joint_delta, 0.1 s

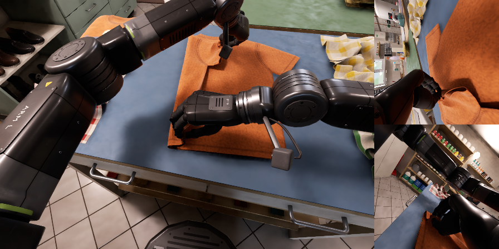R joints 100 41 -92 125 99 -25 -14, 363 55 897, 2 44 -90, -1 90 44, 0, tips 15 42 122, 21 57 125, 4 58 124, -12 54 121, -28 56 109. L joints 97 5 -75 60 56 -63 -30, 717 -18 902, 54 37 -76, -35 92 19, 0, tips 17 -47 121, 21 -59 126, 4 -51 124, -12 -49 122, -27 -51 109. Torso joints 172. Base. Head 9 46. Camera 162 11 1239, 55 11 -83, 15 -99 -3

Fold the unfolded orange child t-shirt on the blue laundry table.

R492506500501506499489499t500504499i500496499m500499499r500500500l500500500 L495492497494493506505500t503477487i499522491m500505497r500500500l500500500 B500500500 E499500
